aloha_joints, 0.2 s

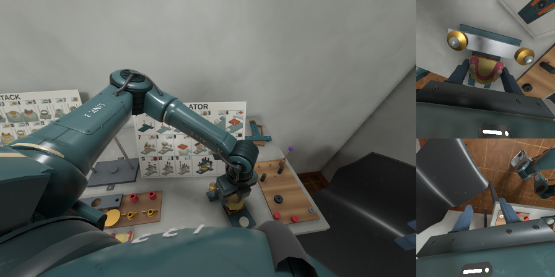R joints 71 80 -73 120 -94 89 -11, 362 -355 150, 0 1 -100, -78 63 1, 60. L joints 89 21 -112 113 -101 70 -39, 345 39 54, 1 0 -100, 73 -69 1, 69. Torso joints 406. Base. Head 22 44. Camera 106 31 537, 67 27 -70, 37 -93 0
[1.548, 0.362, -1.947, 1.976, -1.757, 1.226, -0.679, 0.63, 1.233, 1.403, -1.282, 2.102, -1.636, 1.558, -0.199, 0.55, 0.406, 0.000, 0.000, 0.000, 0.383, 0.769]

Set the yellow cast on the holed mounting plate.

[1.542, 0.352, -1.950, 1.969, -1.758, 1.231, -0.667, 0.54, 1.232, 1.403, -1.282, 2.101, -1.636, 1.558, -0.200, 0.55, 0.406, 0.000, 0.000, 0.000, 0.382, 0.769]
